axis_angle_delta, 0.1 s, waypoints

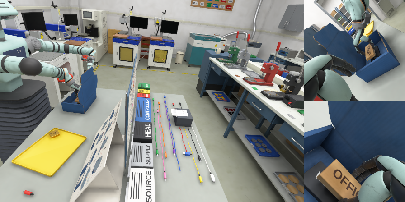R 478 -6 910, 0 0 -100, 100 -8 0, 40, tips 13 13 104, 18 65 105, 3 65 106. L 473 247 999, 6 -25 -97, -25 93 -25, 76, tips 13 5 104, 18 -83 105, 4 -84 106. Base. Camera 921 -1039 1538, 7 86 -51, 99 -2 11

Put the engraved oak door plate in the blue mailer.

right position: 0.0 -0.1 -3.4; rotation: 0.66 -0.75 0.01 0.2; gripper: 2.5; thumb: 0.1 2.1 -0.5; index: 0.0 -1.3 -0.3; middle: 0.0 -0.7 -0.2
left position: 0.0 0.0 0.0; rotation: 0.06 -1.00 0.03 0.4; gripper: 7.6; thumb: 0.0 0.0 0.0; index: 0.0 0.0 0.0; middle: 0.0 0.0 0.0
